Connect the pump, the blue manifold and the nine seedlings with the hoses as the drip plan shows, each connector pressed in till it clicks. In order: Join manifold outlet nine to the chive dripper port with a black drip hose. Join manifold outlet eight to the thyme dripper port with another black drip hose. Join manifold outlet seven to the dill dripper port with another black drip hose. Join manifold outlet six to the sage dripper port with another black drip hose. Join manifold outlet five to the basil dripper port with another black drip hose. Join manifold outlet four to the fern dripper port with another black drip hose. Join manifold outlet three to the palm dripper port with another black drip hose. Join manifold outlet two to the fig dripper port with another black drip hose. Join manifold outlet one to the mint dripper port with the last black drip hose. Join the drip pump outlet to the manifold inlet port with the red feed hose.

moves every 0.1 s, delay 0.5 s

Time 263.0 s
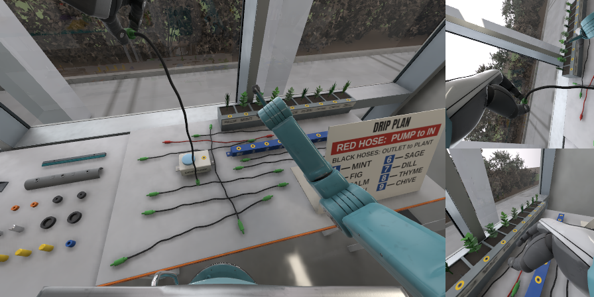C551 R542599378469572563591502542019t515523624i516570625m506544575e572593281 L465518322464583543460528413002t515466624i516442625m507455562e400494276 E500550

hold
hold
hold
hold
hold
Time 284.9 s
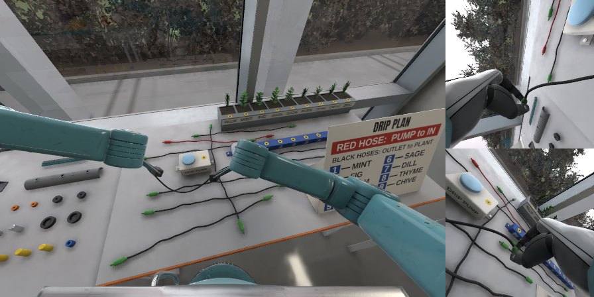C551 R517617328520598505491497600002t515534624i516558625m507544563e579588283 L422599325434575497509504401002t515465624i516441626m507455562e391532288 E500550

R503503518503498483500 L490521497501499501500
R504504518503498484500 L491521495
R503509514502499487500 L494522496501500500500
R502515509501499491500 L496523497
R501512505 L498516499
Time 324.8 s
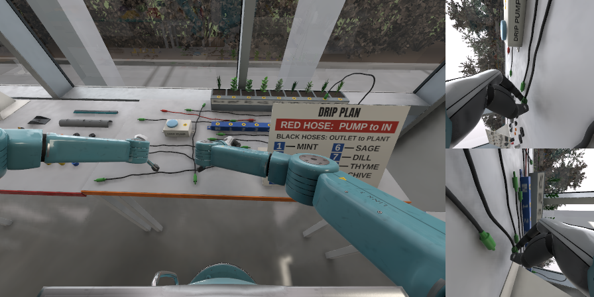C551 R519630352569573504501494600002t514534624i516557626m507544564e548578293 L408630356432573508493503400001t514464624i516441625m507456565e395551290 E500550

R502489509508485505500m500500501 L528490502498503491500e505492504
R503487510508485506500m500500502 L530490502497503490500e505492504
R502483511507484507500 L532489502496503489500e505493504
R502479511505484507500 L534488502496504488500e505495504
R501474512503484508500 L537486502496504486500e506494504
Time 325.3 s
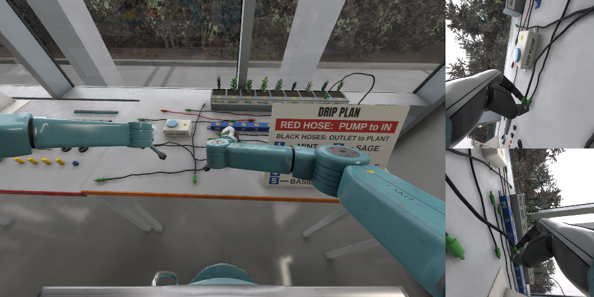C551 R517620358557575533478475594002t514533624i516557626m507545564e562575296 L423620357445583507487500401002t515465624i516440625m507455565e395545291 E500550

R501469513501485509500 L540484502496503485500e508495505
R501463514499485510500i501492498 L542482501496503484500t499496499i501504499m499500501e509495506
R500459515497486511500i501493498 L544482501495503483500
R499455515495488512500 L545481500495503483500
R499452515493489512500e515466501 L545480499495503483500
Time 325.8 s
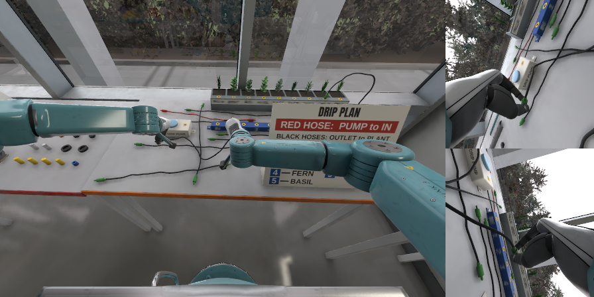C551 R518611364535575556457460581003t514534624i516558626m507545566e579570295 L441615358463593505480497402002t515465624i516440625m507456566e398541293 E500550

R499451515490491513500m500499501e510462503 L544480499495502483500
R499453515489493513500e505464503 L544480500495502482500t502496499
R501459514488495513500 L542482500495502483500t502497499i500502499
R502464514488497513500 L539483499495501485500t501501501i499498501m500501508
R502479508492499509500 L525490499497500491500t500500501i499500501
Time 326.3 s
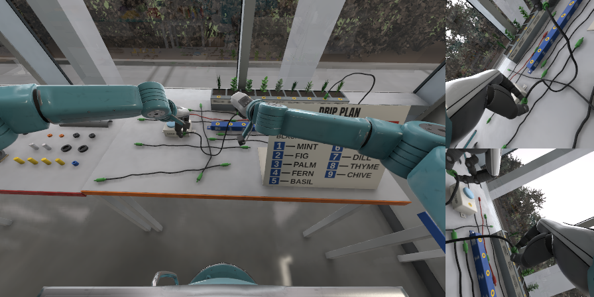C551 R516590372505582557446454571003t514534624i516558626m507545566e592558295 L465605358492600498474495404002t514465624i516440625m506456566e402539296 E500550

L509497500499500496500t500499501
L500500500t500497501i500503501
Lt500496500i500504500
R500500500 L501500500i501505500
Lt500496499i501505499
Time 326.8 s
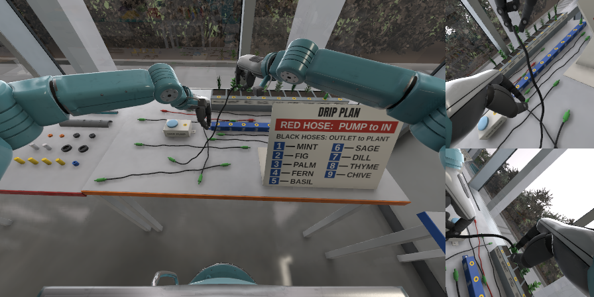C551 R516568379481590540450456574002t514534624i516558626m507544567e595541296 L488596357520597488470494405000t515461623i516443625m506457571e409540299 E500550

Lt501492498i502508497m500500498
Lt501489497i502511496m500500497
Lt500495498i500504498m500500497
Lt500496499m500500497
Lm500500497
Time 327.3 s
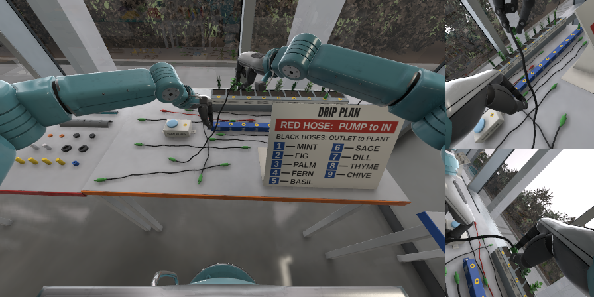C551 R516568379479590539450456575002t514533624i516558626m507544567e595540296 L489595357522597488470495405000t515459624i516446626m506457574e410541300 E500550

Li501504499m500500497
Lt501496498
Lt501497498
hold
hold
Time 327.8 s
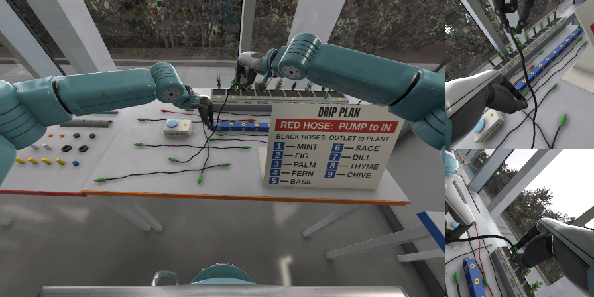C551 R516568379479590539450456575002t514533624i516558626m507544567e595540296 L489595357522597488470495405000t515458624i516447625m506456571e410541300 E500550

hold
hold
hold
hold
Lt500497499
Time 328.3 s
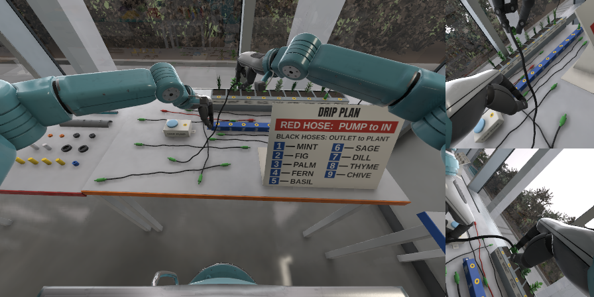C551 R516568379479590539450456575002t514533624i516558626m507544567e595540296 L489595357522597488470495405000t515458624i517447626m506456568e410541300 E500550

hold
hold
Li500503499
hold
hold
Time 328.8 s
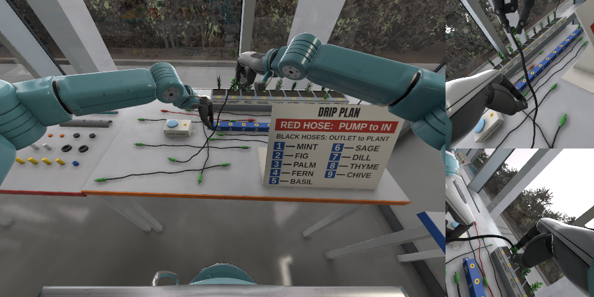C551 R516568379479590539450456575002t514533624i516558626m507544567e595540296 L489595357522597488470495405000t515458624i517447626m506456568e410541300 E500550

L498501500500500501500i501503499
R500500500500501500500 L488508498503501506500t501499499i501501499m500500501
R500499500501503500500 L477516495506503512500t500506500i500495500m500500503
R499499499501504500500 L471521493507504515500t500513500i499489500m500500505
R499500499500503500500 L469523493507503516500t500513500i498488500m500500502
R500501500500502500500 L470524493508503516500m500500502
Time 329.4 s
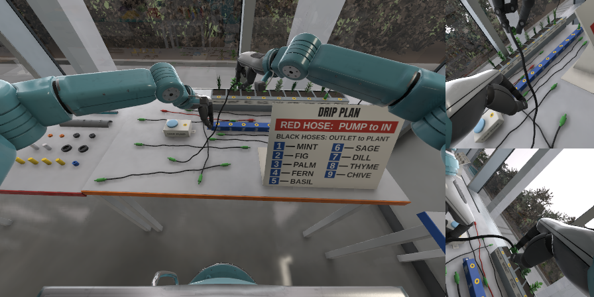C551 R516568379479590539450456575002t514533624i516558626m507544567e595540296 L489595357522597488470495405000t515458624i516447626m506456568e410541300 E500550

L472524493508503517500t500504500m500500502e493502496
R500500500500501500500 L474524493508502517500e496502498
R500500500 L475522493508502517500
L476521493508502517500
R500500500500499500500 L478519493508502517500t500499500
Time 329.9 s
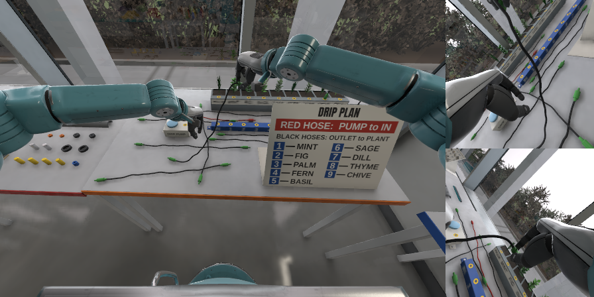C551 R516568379481589541454456577002t514533624i516558626m507544567e594541296 L475605355498600499466498406008t515470624i516437625m506456572e406541298 E500550

L480518494508502517500
R501500500500498500500 L481515495508502517500
R500500501500497500500 L483511495508501517500
R500500501499497500500 L485509495508501516500e510505504
R500500500499497500500 L489514497507501515500
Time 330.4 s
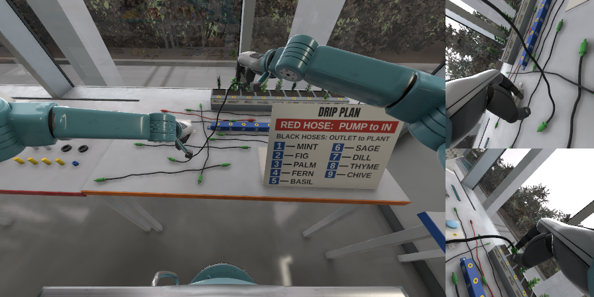C551 R516568378482589541455455577002t514533624i516558626m507544567e594541296 L460616352469594514462501407012t515472624i515434625m506457574e403543296 E500550

L492519498506501512500t500500501
R501501500500499500500 L496515498503501507500
R500500500
hold
hold
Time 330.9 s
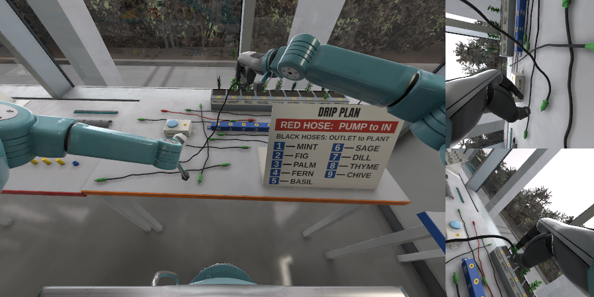C551 R516568379480590539451456575002t514533624i516558626m507544567e594540296 L450623350443577529459503409011t515472624i515434625m506457574e406548297 E500550

hold
hold
hold
L500512500500496500500
L499523500500494500500
L499523500500495500500
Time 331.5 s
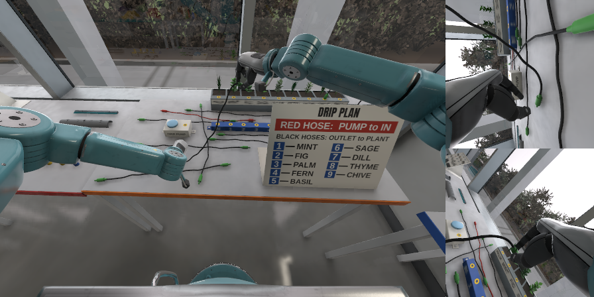C551 R516568379479590539450456575002t514533624i516558626m507544567e595540296 L448627349437571532458503409011t515472625i515434625m506457574e409552298 E500550

L500517500
L500510500e505505501
L500506500e503501501
hold
hold
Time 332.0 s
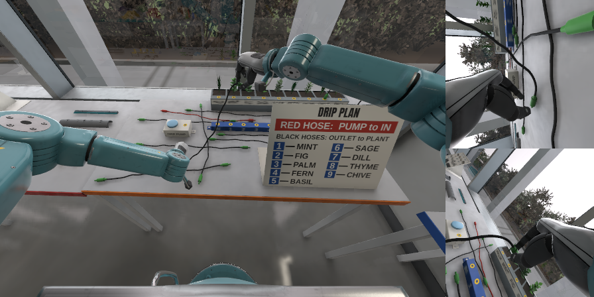C551 R516568379479590539450456575002t514533624i516558626m507544567e595540296 L448632349436571529462503408011t515472625i515434625m506457574e412556298 E500550

Lt503499499
Lt502493500i500503501
Lt502494500
Li500505500
Lt502494500i501508500
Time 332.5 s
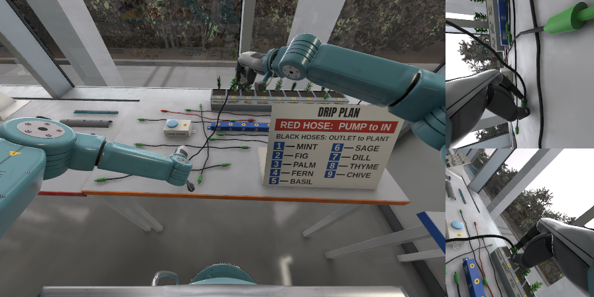C551 R516568379479590539450456575002t514533624i516558626m507544567e595540296 L448637349435571528464503407011t513472625i515434625m506457574e414559299 E500550

Li501508499
Lt502494500i501508500
Lt501496499i501508498
Lt502490496i502513495m500500498
Lt503484494i503518492m500500497
